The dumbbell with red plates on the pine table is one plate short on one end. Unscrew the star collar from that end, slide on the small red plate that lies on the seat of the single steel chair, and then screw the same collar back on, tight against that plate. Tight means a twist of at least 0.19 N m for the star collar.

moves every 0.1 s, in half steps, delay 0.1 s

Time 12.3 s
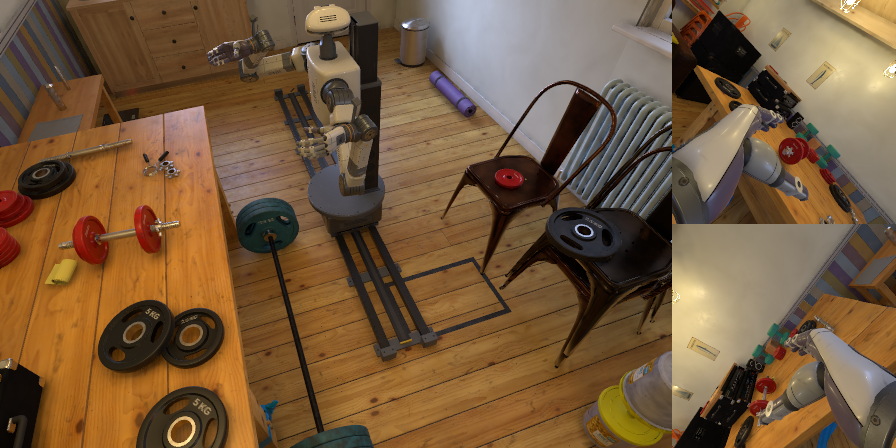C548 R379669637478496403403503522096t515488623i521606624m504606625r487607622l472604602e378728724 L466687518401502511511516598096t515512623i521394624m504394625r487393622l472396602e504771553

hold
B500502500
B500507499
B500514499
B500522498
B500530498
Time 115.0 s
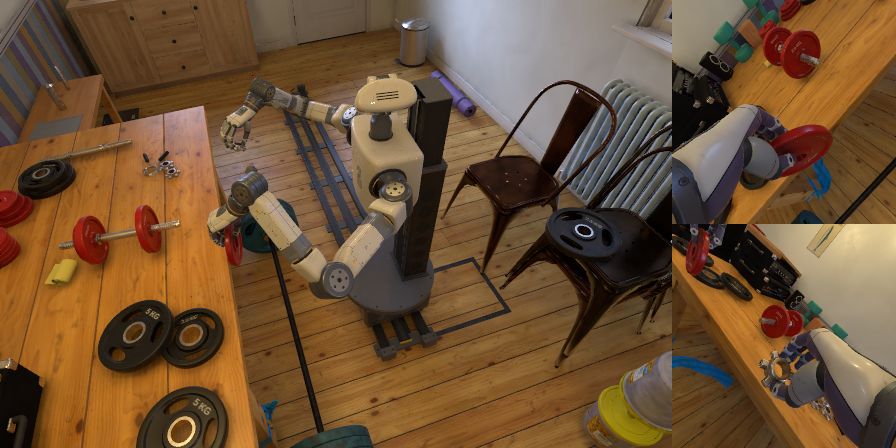C548 R400711546473591469440459431039t516525624i521576625m504583625r488576622l472578609e454730635 L414710434500600500600500499011t516467624i523441625m504442625r487443622l473445609e488716396

L465502527500496500500
L443510543500496500500
L431516550500494500500
L427518553500494500500
L426516555500492502500
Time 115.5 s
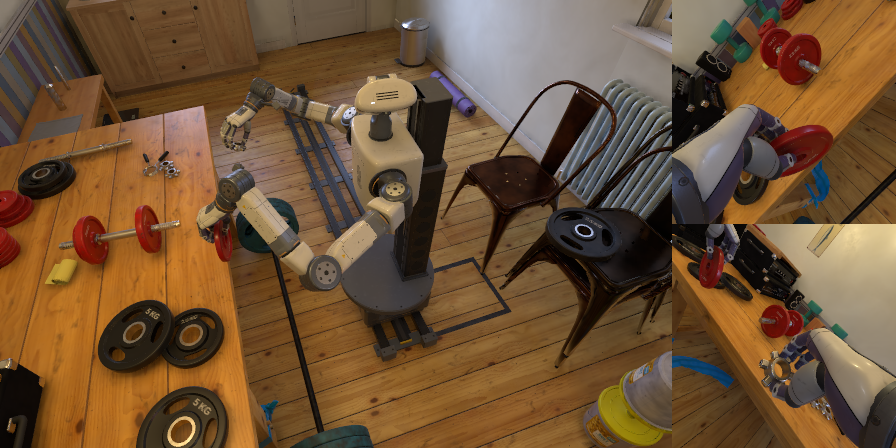C548 R399711546473591469440459431039t516525624i521576625m504583625r488576622l472578609e454730635 L402714442501600500600499503011t516467624i523441625m504442625r487443622l473445609e481716403

L427514553500492502500
L426516555500492502500
L427516553500494502500
Rt501532488i498488498 L428516554500494502500
L438510546500494502500
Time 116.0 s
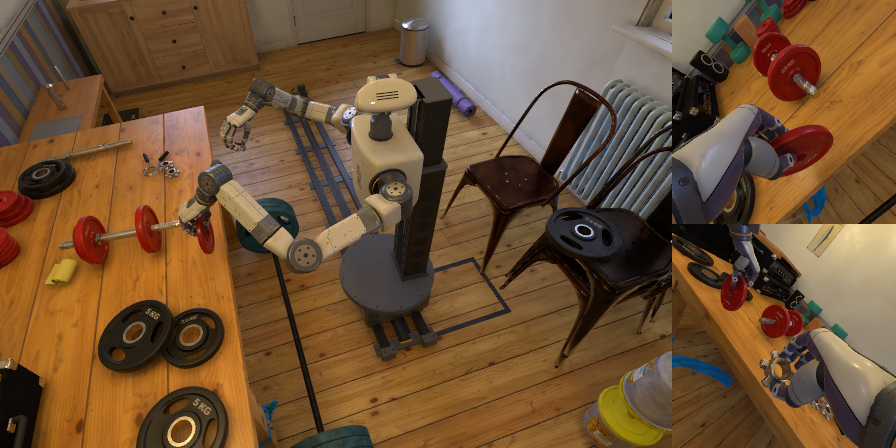C548 R399711546473591469440459431039t516525624i521576625m504583625r488576622l472578609e454730635 L383721455501600500600499508011t516467624i523441625m504442625r487443622l473445609e468715417

L453506537500494502500
L475498521
L492492508
hold
hold
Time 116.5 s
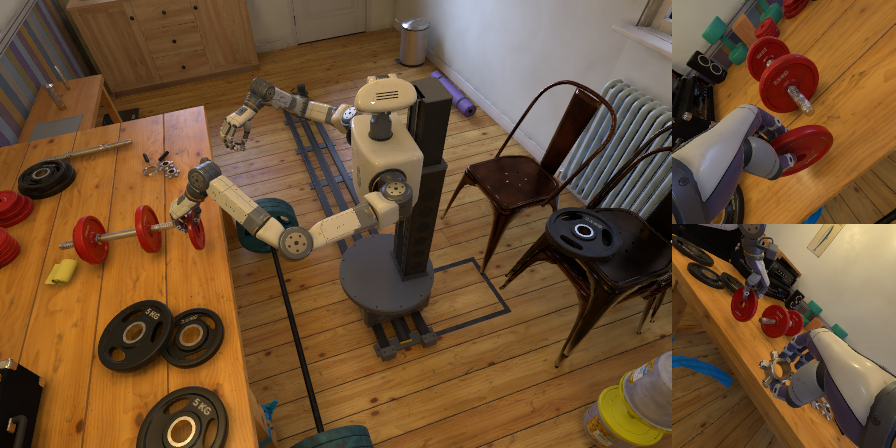C548 R399711546473591469440459431039t515526624i521576625m504583625r488576622l472578609e454730635 L374724461500600500599500512011t516467624i523441625m504442625r487443622l473445609e462714427

hold
hold
hold
L506488501
hold
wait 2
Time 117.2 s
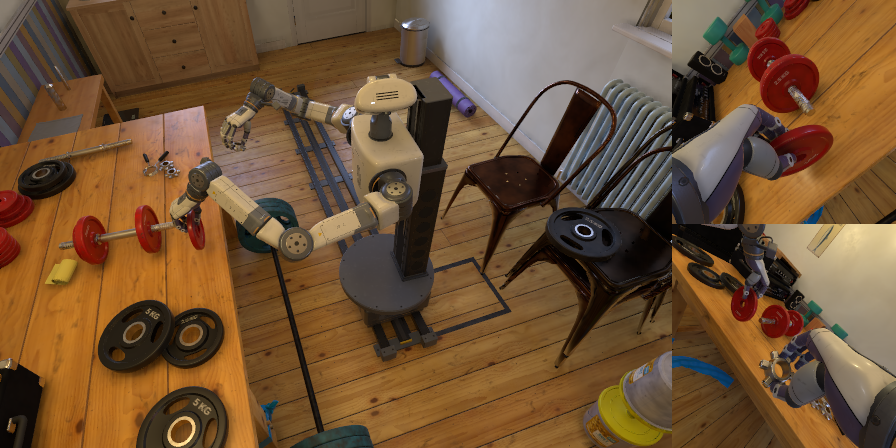C548 R399711546473591469440459431039t515526624i521576625m504583625r488576622l472578609e454730635 L374723461500600500599500512011t516467624i523441625m504442625r487443622l473445609e462714427

L496490509
L488490518
L481490529
L476492532
L474492535
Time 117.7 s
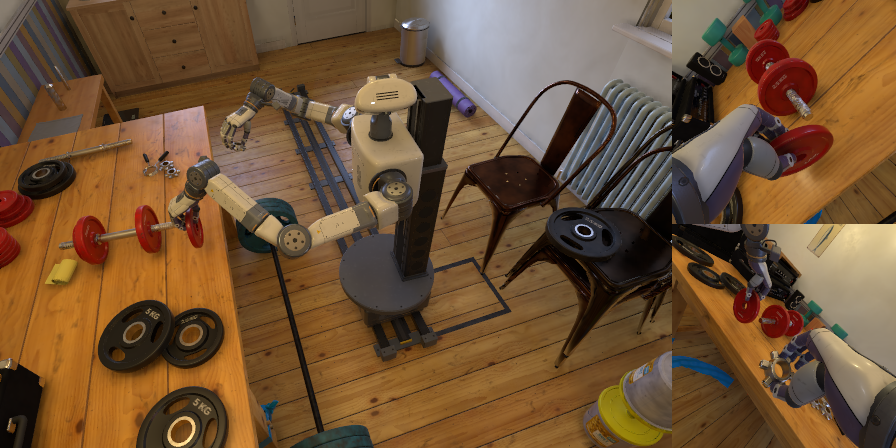C548 R399711546473591469440459431039t515526624i521576625m504583625r488576622l472578609e454730635 L372723463500600500599500512011t516467624i523441625m504442625r487443622l473445609e461713430

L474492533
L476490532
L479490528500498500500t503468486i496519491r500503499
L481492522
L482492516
